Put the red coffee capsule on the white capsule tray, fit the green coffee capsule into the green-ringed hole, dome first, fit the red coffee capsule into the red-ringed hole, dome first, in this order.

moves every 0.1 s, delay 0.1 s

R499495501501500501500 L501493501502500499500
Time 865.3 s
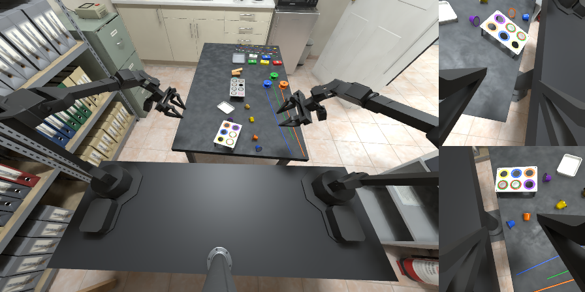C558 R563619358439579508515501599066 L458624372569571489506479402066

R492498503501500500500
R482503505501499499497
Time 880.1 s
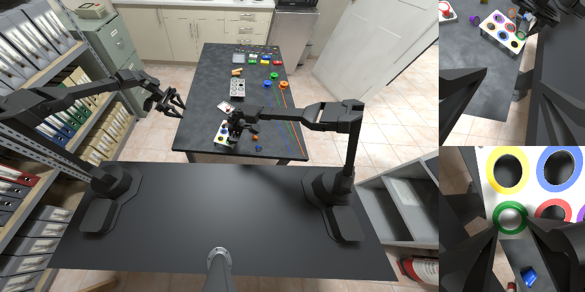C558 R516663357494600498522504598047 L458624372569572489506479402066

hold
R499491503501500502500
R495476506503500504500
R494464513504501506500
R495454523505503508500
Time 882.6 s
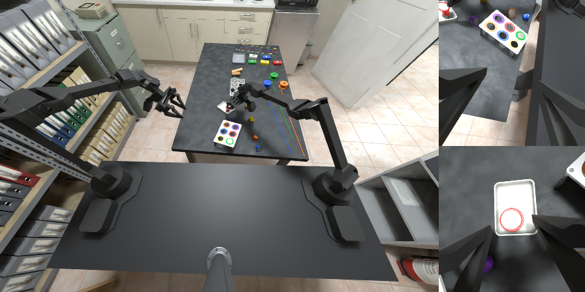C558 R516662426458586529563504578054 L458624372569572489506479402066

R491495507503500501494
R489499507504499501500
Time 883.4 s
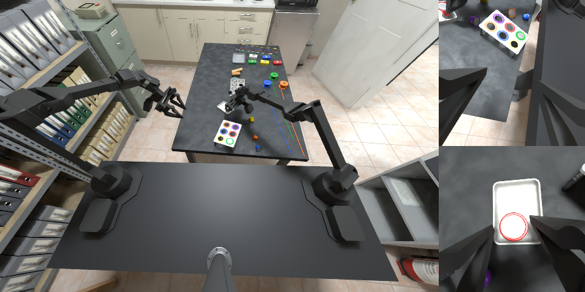C558 R513667427459586530562503578043 L458624372569572489506479402066

hold
hold
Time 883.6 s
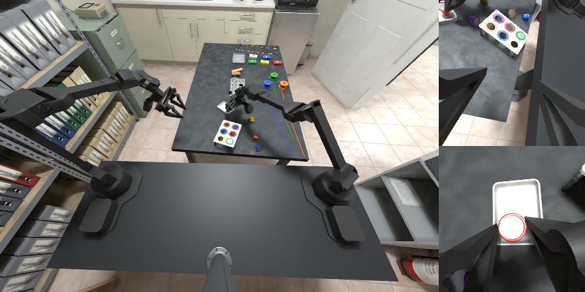C558 R513667427459586530562502578036 L458624372569572489506479402066

hold
R496489504503500501492
hold
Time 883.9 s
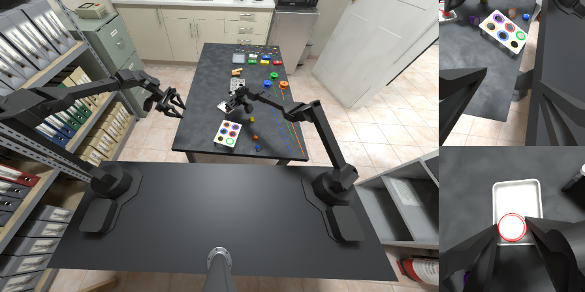C558 R513667427459586530562502578036 L458624372569572489506479402066

hold
R496474503503500502504
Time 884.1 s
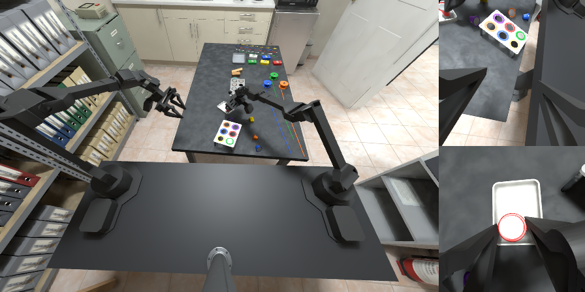C558 R513667427459586530562502578036 L458624372569572489506479402066

R496460503504500503500
R497447501504499503500
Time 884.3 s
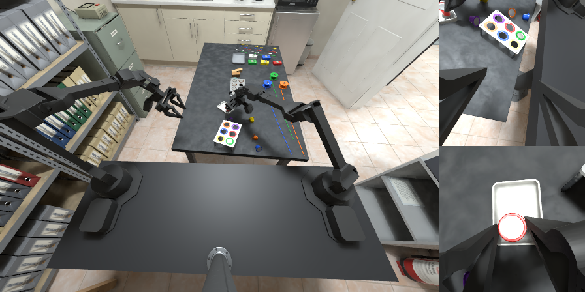C558 R513667427459586530562502578036 L458624372569572489506479402066

R497436497
R497430486505497504500
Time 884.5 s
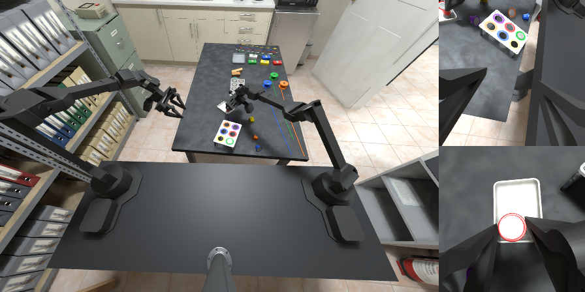C558 R513663426459587529562502579036 L458624372569572489506479402066

R498433471504495504500
R500443454504492503500
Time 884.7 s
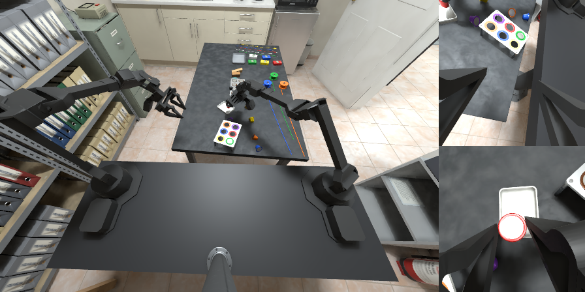C558 R514656423459586529560502580036 L458624372569572489506479402066

R500451443504491503500
R501459437504491503500
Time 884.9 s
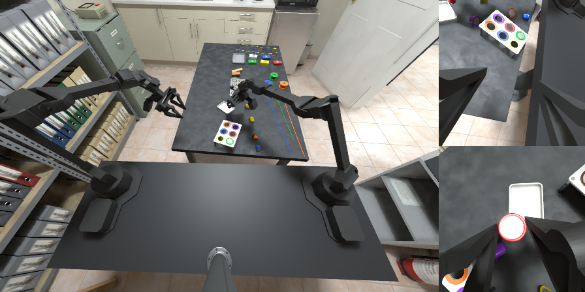C558 R515651415457586527556502583036 L458624372569572489506479402066

R501467434503492503500
R503475431503492503500
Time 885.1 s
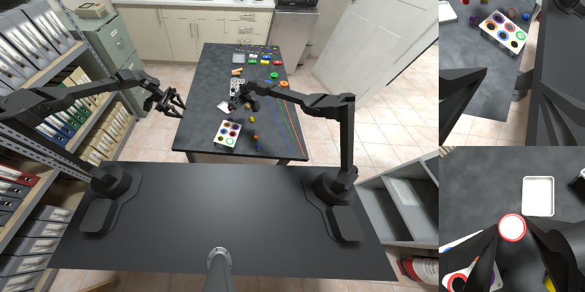C558 R515649407456586526553502585036 L458624372569572489506479402066

R504480430503492504500
R505485432503492504500
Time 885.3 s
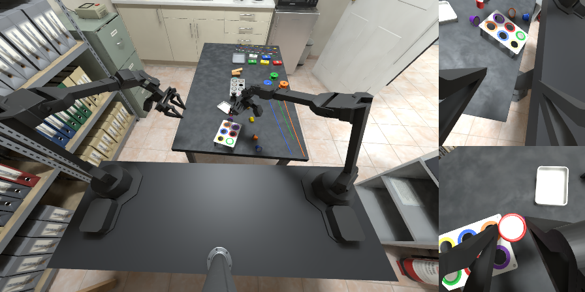C558 R517648393455586523548502587036 L458624372569572489506479402066

R505490438503492503500
R504495448503494503500
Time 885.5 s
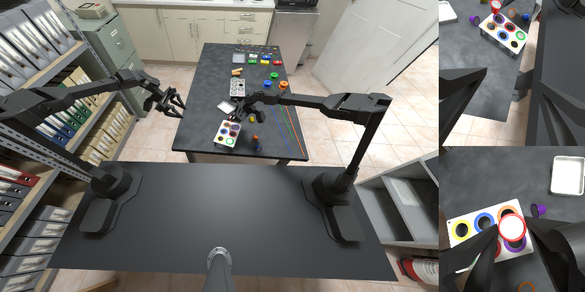C558 R517649385454586522545502589036 L458624372569572489506479402066

R503500459503495503500
R501506471502497502500
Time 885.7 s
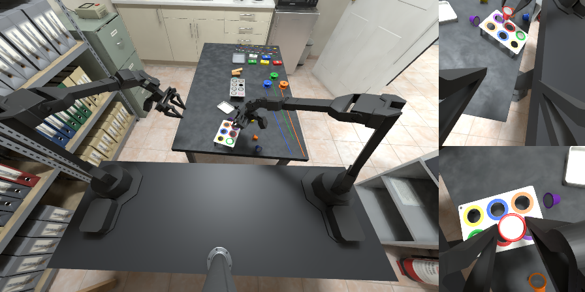C558 R519651374453586520541502591036 L458624372569572489506479402066

R500509482501499501500
R498504491
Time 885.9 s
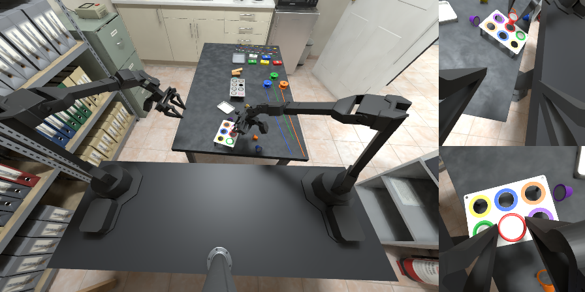C558 R519654371453586519540501592036 L458624372569572489506479402066

R498498497501500502500
hold
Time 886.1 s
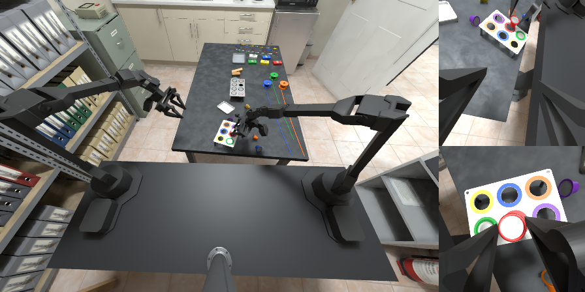C558 R519655370453586519540501592036 L458624372569572489506479402066

hold
R496494506500501502500
